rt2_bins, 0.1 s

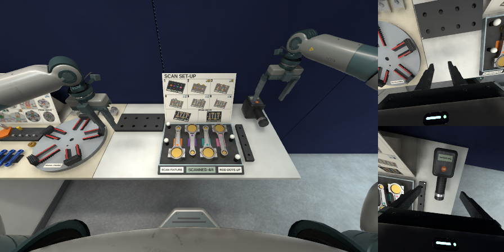R 673 -418 183, 1 -1 -100, 2 -100 1, 128. L 504 372 153, 0 0 -100, 0 -100 0, 46. Base. Head 0 50. Camera 132 0 600, 64 0 -77, 0 -100 0

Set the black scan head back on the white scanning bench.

0 119 128 133 128 128 128 0 128 128 128 128 128 128 163 128 128 128 128 128
